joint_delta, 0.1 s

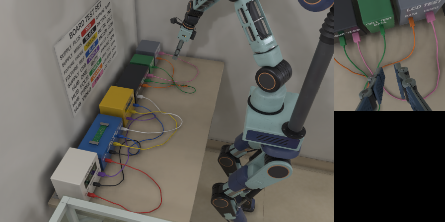R joints 28 32 -16 101 34 39 -66, 499 -322 146, 31 0 -95, 2 -100 0, 23. Torso joints 358. Base. Camera 165 1074 1074, 19 -70 -68, -96 -27 0

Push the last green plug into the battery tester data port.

done
